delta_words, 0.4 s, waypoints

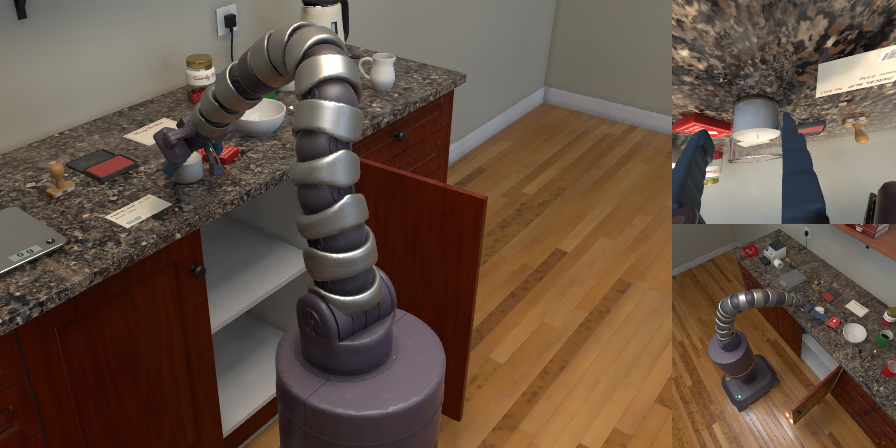R -381 786 1551, -52 72 46, -67 0 -74, 115. Camera 1741, 0 52 86, 100 0 0

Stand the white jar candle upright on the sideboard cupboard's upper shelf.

R away 3 tipaway 1 close 40
